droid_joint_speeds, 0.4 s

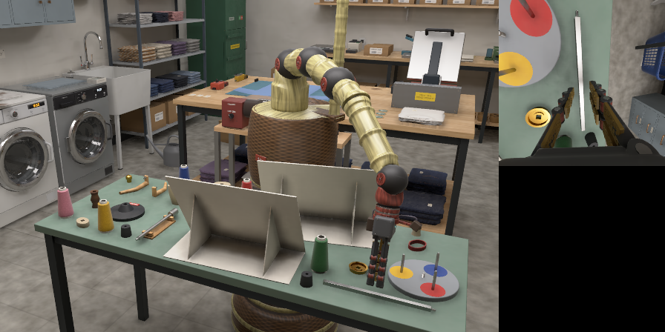R joints -61 80 9 34 -12 47 138, 489 741 59, 22 8 -97, 91 35 23, 34. Torso joints 372. Base. Camera 1533 1287 805, -66 -67 -35, -71 70 1

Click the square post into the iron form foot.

[0.01, 0.26, -0.10, -0.20, 0.00, 0.05, -0.01, 0.74, 0.000, 0.000, 0.000, 0.000]
